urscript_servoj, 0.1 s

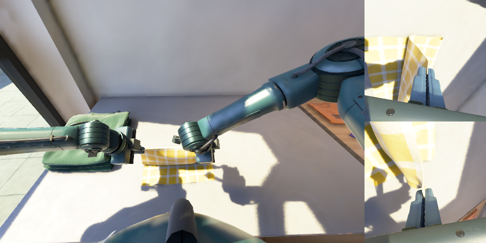R joints 105 12 -124 111 -110 86 17, 439 -111 911, 42 -41 -81, 89 3 45, 2. L joints 88 58 -107 128 52 -54 -9, 434 156 911, 45 -26 -85, 89 3 46, 2. Torso joints 402. Base. Head 0 41. Camera 113 0 1338, 75 0 -66, 0 -100 0
servoj([1.8262, 0.2066, -2.1632, 1.9459, -1.9159, 1.4927, 0.2900]) # right
rq_move(250) # right
servoj([1.5358, 1.0038, -1.8667, 2.2316, 0.9063, -0.9477, -0.1534]) # left
rq_move(251) # left
set_torso([0.402])
set_base([0.000, 0.000, 0.0000])
set_head([-0.0007, 0.7218])

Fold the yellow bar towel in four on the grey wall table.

servoj([1.8602, 0.1930, -2.1381, 1.8721, -1.8573, 1.5245, 0.2095]) # right
rq_move(248) # right
servoj([1.5944, 0.9868, -1.8374, 2.1766, 1.0251, -0.9563, -0.2319]) # left
rq_move(255) # left
set_head([-0.0008, 0.7229])
